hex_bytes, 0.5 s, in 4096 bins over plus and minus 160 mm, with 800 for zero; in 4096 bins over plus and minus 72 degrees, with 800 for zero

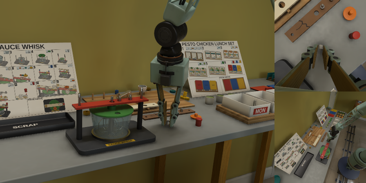R 140 413 1073, 8 98 20, 94 0 -35, 18. Base. Camera 1303, 2 28 96, 100 -6 0

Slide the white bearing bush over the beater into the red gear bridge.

8E88084808047757FEFF7800800800
